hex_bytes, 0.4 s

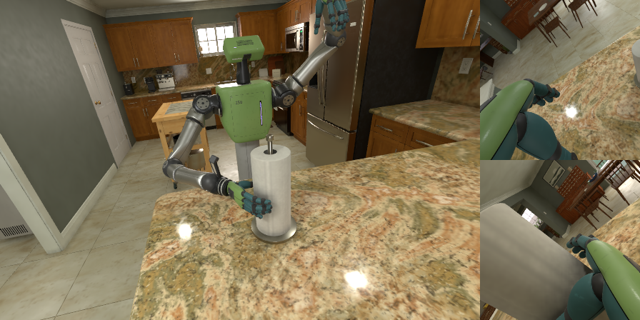R 48 407 604, 100 1 3, 3 -2 -100, 96, tips 15 -31 112, 21 124 112, 4 123 114, -12 122 112, -30 123 86. L 313 -40 925, 0 100 0, -27 0 96, 96, tips 15 12 123, 21 -106 124, 4 -106 125, -13 -107 122, -28 -104 102. Camera 1483, -4 44 90, 100 10 0

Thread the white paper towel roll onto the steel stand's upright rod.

8017FF6E08008008000008097CD7BD8008517C17FF84D7BD80285A7B37FB8027F2800800800800800800000800800800800800800800800800800800800800800800
